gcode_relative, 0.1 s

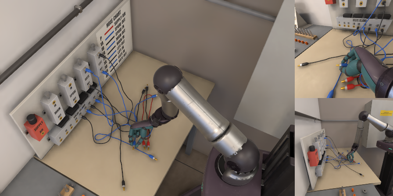R 480 -105 39, 10 63 -77, 99 -15 0, 3, tips 14 34 124, 16 59 126, 6 45 63, -10 43 56, -22 41 51. Base. Camera 245 507 1280, 16 -57 -80, -96 -27 0

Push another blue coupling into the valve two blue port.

G91 G1 X-6.6 Y-5.6 Z-1.5 A0.5 B0.3 C2.8 S0.0
M100 (little) 0.9 0.0 1.2
